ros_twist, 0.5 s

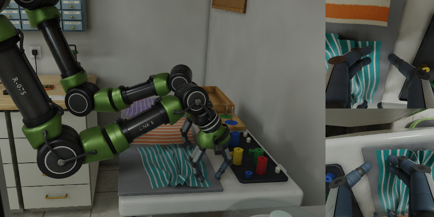R 587 -124 38, -3 0 -100, -100 0 3, 32, tips 0 -26 146, 12 24 147, -12 24 147. L 594 74 39, -3 -1 -100, 100 0 -3, 32, tips 0 25 146, 12 -24 146, -12 -24 146. Base. Camera 356 -886 513, 12 93 -34, 99 -12 2

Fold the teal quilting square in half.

right_twist: {linear: {x: -0.027, y: 0.000, z: -0.016}, angular: {x: 0.00, y: 0.00, z: 0.00}}
right_gripper: {position: 0.032}
right_thumb: {thumb_x: 0.000, thumb_y: 0.000, thumb_z: 0.000}
right_index: {index_x: 0.000, index_y: 0.000, index_z: 0.000}
right_middle: {middle_x: 0.000, middle_y: 0.000, middle_z: 0.000}
left_twist: {linear: {x: -0.030, y: 0.001, z: -0.016}, angular: {x: 0.00, y: 0.00, z: 0.00}}
left_gripper: {position: 0.032}
left_thumb: {thumb_x: 0.000, thumb_y: 0.000, thumb_z: 0.000}
left_index: {index_x: 0.000, index_y: 0.000, index_z: 0.000}
left_middle: {middle_x: 0.000, middle_y: 0.000, middle_z: 0.000}
cmd_vel: {linear: {x: 0.000, y: 0.000}, angular: {z: 0.000}}
